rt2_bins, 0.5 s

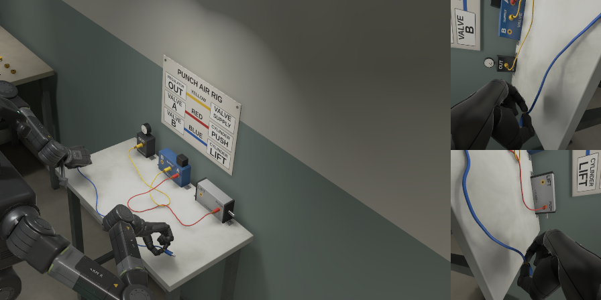R 440 -293 57, 18 -59 -79, 95 31 -1, 0, tips 18 36 107, 19 56 108, 7 43 68, -10 40 61, -21 39 55. L 428 257 58, 16 59 -79, -96 27 0, 0, tips 18 -35 106, 19 -55 108, 7 -44 68, -10 -40 61, -21 -39 55. Base. Camera -330 -1275 1400, 57 57 -59, 75 -65 10

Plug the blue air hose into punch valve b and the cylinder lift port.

0 176 169 143 129 129 201 255 129 130 126 129 126 126 128 129 125 128 129 126 128 129 126 177 88 143 125 129 54 255 129 125 127 129 131 127 128 127 124 128 127 126 127 126 126 128 128 128
